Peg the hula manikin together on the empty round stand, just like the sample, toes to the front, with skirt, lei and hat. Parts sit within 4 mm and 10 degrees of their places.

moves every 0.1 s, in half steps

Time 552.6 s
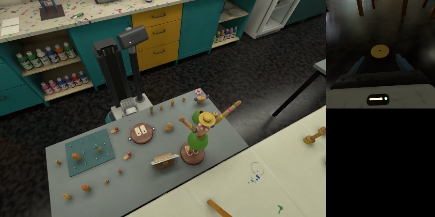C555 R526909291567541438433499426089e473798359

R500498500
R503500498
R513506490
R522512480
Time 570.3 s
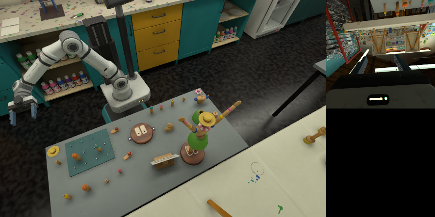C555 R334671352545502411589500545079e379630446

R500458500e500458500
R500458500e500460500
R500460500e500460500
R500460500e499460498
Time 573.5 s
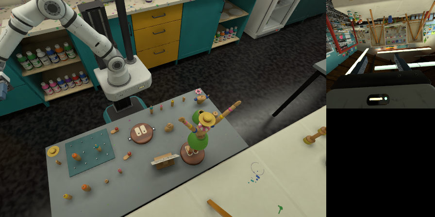C555 R340623341545502411589500545079e384579437

hold
hold
hold
hold
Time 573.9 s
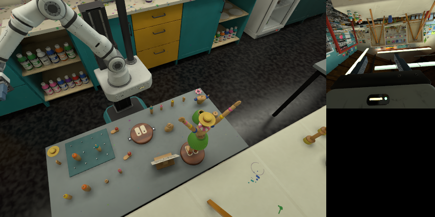C555 R340623341545502411589500545079e385579435

hold
hold
R520520502513496497468
R541542504528494493500
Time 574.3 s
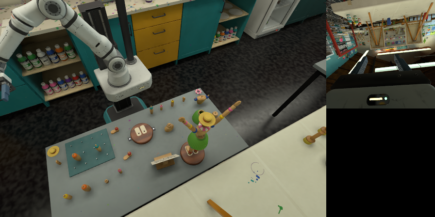C555 R343626341547507412588496547077e385578435

R563564509542490492500
R578580515552488492500
R586590522558490493500
R589594527560490496500
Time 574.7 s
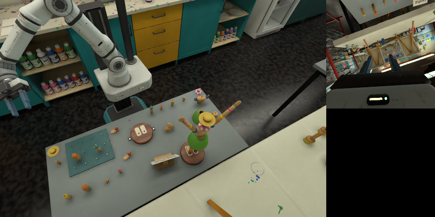C555 R360644345554536424584472546047e392576436

R589594529560490499500
R587592531560492502500
R587590533556492507500
R587590533554492511500
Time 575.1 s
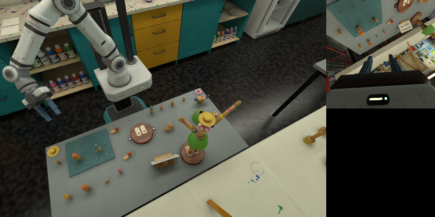C555 R379664352556566450583456535047e400573435

R584590533551492516500
R584588536549492520500
R582586537544490524500
R580586537538488529500
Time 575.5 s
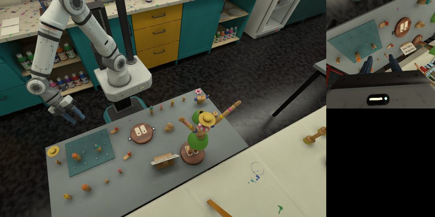C555 R397684359546586479588459525047e407573432

R578586538533486533500
R578582538527484535500
R577582536518480539500
R574580536511474540500
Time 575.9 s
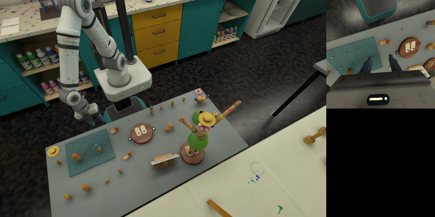C555 R414702367521598500593480532047e415574426

R573574535503470536500
R567568531498470530500
R553554525495474519500
R535540519496480511500
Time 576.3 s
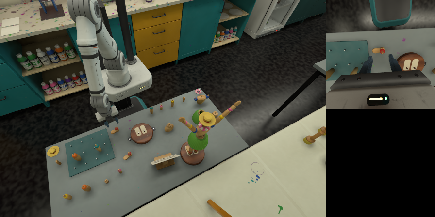C555 R427716373501600501586498551047e425576418

R516520510
R505506503498498501500
hold
hold
hold
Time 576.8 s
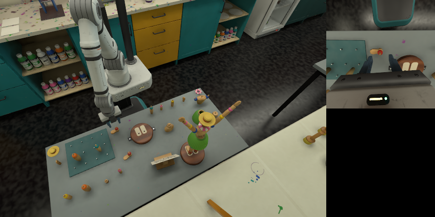C555 R429718373500600500585500553047e427577417

hold
R498522497502500499500
R498546494
R499554496
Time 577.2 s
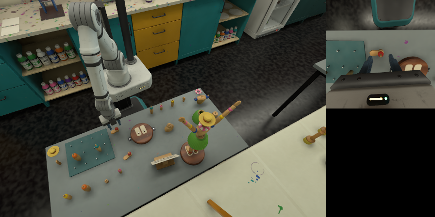C555 R428723373500600501585499553047e427580411

R500546500
R501540502
R500534500
R500520500
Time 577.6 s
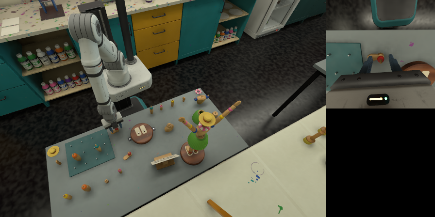C555 R429732373500600501585499553047e427585402

hold
hold
hold
R500500500500500500460
R500500500500500500460
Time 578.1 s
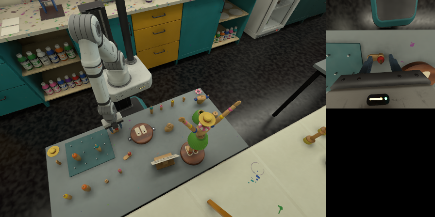C555 R429733373500600501585499553046e427586401

R500498500500500500460
R500498500500500500460
hold
hold
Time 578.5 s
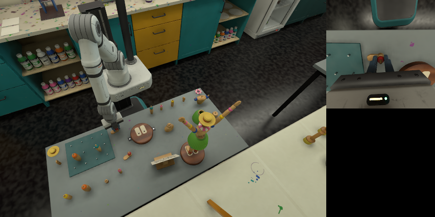C555 R429733373500600501585499553020e427586402

hold
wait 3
R503490500500508500500
R509478498500520500500
R519472495500536500500
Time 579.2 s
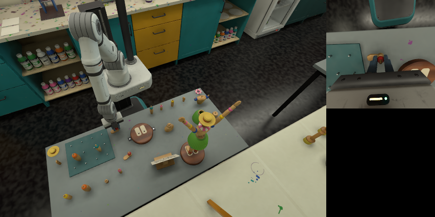C555 R429731373500600501587499549019e428584404

R531472491500550500500
R544474488500564500500
R554474488500574500500
R560476489500580500500
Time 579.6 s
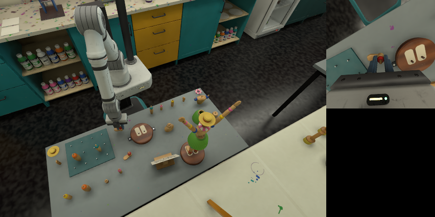C555 R438724370500600500600500503019e432581409

R560478489500580500500
R555482490500580500500
R554486491500580500500
R557490488500580500500
